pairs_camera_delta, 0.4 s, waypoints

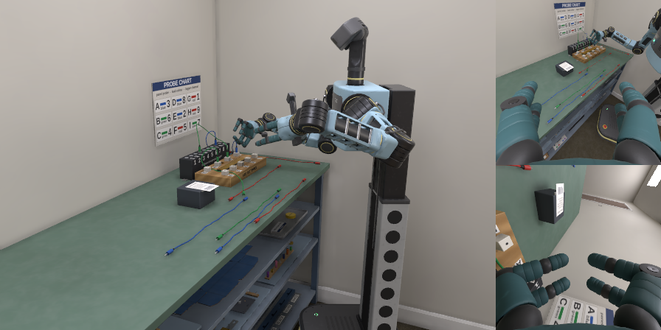R -58 -130 2078, -70 35 -63, 6 -85 -53, 21, tips 19 -19 109, 19 19 109, -19 19 109, -19 -19 109. L 92 -86 1327, -31 14 94, 94 -9 32, 112, tips 19 66 131, 19 -66 131, -19 -66 131, -19 66 131. Base. Camera 685, 0 -96 -28

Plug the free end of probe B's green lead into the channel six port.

R: position x=+17 y=+55 z=-77 rotation rx=+28.7 ry=-30.7 rz=+6.3 grip=-1 thumb thumb_x=+0 thumb_y=+0 thumb_z=+0 index index_x=+0 index_y=+0 index_z=+0 middle middle_x=+0 middle_y=+0 middle_z=+0 ring ring_x=+0 ring_y=+0 ring_z=+0 | L: position x=+0 y=+0 z=+0 thumb thumb_x=+0 thumb_y=+0 thumb_z=+0 | base forward=+0 left=+0 turn_left=+0.0
